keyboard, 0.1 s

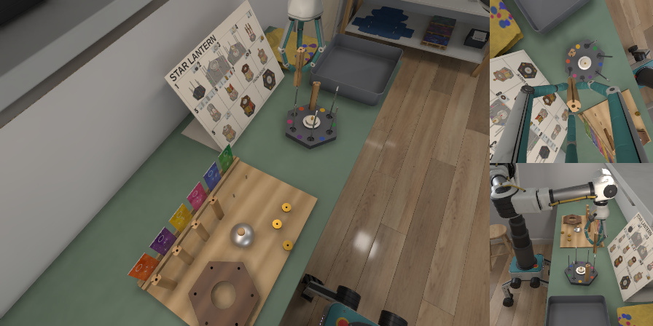R 109 480 602, 0 100 0, -7 0 -100, 16, tips 0 -13 199, 13 8 200, -13 8 199. Base. Camera 706, -7 85 52, 100 8 0

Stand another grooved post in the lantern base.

> w1 x15
